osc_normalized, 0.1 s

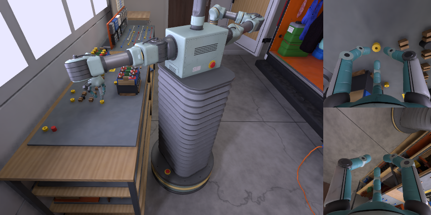R 329 -420 232, 0 0 -100, 33 94 0, 34, tips 0 -25 146, 22 12 147, -22 12 147. L 288 505 75, 0 0 -100, 39 92 0, 36, tips 0 26 147, 22 -13 147, -22 -13 146. Base. Camera -691 615 729, 67 -39 -64, -50 -87 1

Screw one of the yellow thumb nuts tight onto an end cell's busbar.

[0.000, 0.000, 0.000, 0.000, 0.000, 0.000, 0.51, 0.000, 0.000, 0.000, 0.000, 0.000, 0.000, 0.000, 0.000, 0.000, -0.002, 0.001, -0.006, 0.000, 0.000, 0.000, 0.50, 0.000, 0.000, 0.000, 0.000, 0.000, 0.000, 0.000, 0.000, 0.000, 0.000, 0.000, 0.000]
